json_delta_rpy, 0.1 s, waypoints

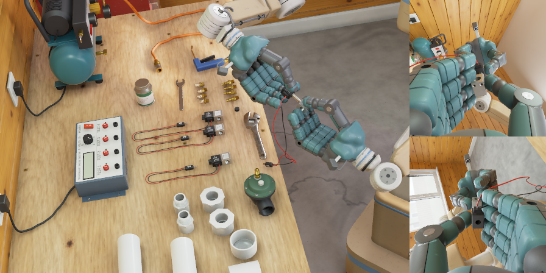R 553 -263 1208, 3 87 -49, -1 -49 -87, 14, tips 0 -22 179, 43 18 184, 14 18 184, -14 18 184, -43 18 184. L 565 -194 1171, -3 -90 43, -24 42 87, 12, tips 0 24 179, 43 -14 183, 14 -14 183, -14 -14 183, -43 -14 183. Camera 1690 514 2359, -52 -51 -69, -61 78 -11

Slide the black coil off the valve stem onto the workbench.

{"right": {"position": {"x": 2.2, "y": -7.7, "z": 3.4}, "grip": 0.00, "thumb": {"thumb_x": 0.0, "thumb_y": 38.3, "thumb_z": -20.6}, "index": {"index_x": 0.0, "index_y": -17.8, "index_z": -7.2}, "middle": {"middle_x": 0.0, "middle_y": -17.8, "middle_z": -7.2}, "ring": {"ring_x": 0.0, "ring_y": -17.9, "ring_z": -7.2}, "little": {"little_x": 0.0, "little_y": -17.8, "little_z": -7.2}}, "left": {"position": {"x": 0.4, "y": 0.1, "z": -0.1}, "rotation": {"roll": 0.1, "pitch": -0.2, "yaw": 0.1}, "grip": 0.00, "thumb": {"thumb_x": 0.0, "thumb_y": -21.5, "thumb_z": -8.3}, "index": {"index_x": 0.0, "index_y": 11.9, "index_z": -4.5}, "middle": {"middle_x": 0.0, "middle_y": 12.9, "middle_z": -5.5}, "ring": {"ring_x": 0.0, "ring_y": 16.9, "ring_z": -8.5}, "little": {"little_x": 0.0, "little_y": 11.9, "little_z": -4.5}}}
